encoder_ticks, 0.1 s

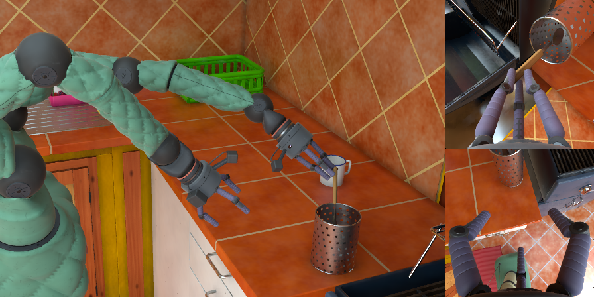R joints 6 -27 66 102 60 -21 81, 510 -260 1129, 69 -14 -71, 17 -92 35, 102. L joints -26 55 38 23 14 22 52, 773 -255 1184, 57 -60 -56, -39 41 -83, 19. Torso joints 365. Camera -16 -1390 1857, 36 84 -41, 92 -38 3
2112,1741,2803,3206,2728,1811,2975,102,1757,2670,2479,2311,2203,2302,2636,19,365

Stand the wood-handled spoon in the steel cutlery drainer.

2112,1741,2801,3208,2730,1812,2973,102,1754,2843,2333,2255,2078,2393,2752,0,364
